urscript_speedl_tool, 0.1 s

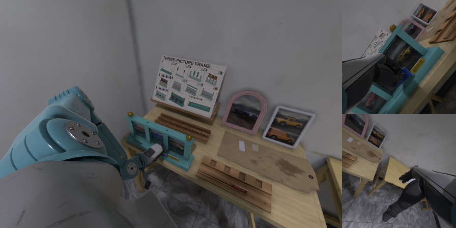R 482 322 -121, 0 100 0, 77 0 64, 96, tips 15 -12 123, 21 106 124, 4 106 125. L -55 593 405, 17 87 47, -58 47 -66, 0, tips 17 -53 119, 23 -66 125, 4 -64 126. Base. Head 51 39. Camera 665, 0 63 77, 100 0 0

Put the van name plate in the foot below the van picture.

speedl(in_tool([0.000, 0.000, 0.000, 0.00, 0.00, 0.00]), a=5) # right
rq_move(0) # right
set_thumb([0.000, 0.000, 0.000]) # right
set_index([0.000, 0.000, 0.000]) # right
set_middle([0.000, 0.000, 0.000]) # right
speedl(in_tool([-0.148, 0.020, 0.049, 0.04, -0.05, 0.10]), a=5) # left
rq_move(254) # left
set_thumb([0.000, 0.000, 0.000]) # left
set_index([0.000, 0.000, 0.000]) # left
set_middle([0.000, 0.000, 0.000]) # left
set_base([0.000, 0.000, 0.00])
set_head([0.00, 0.00])
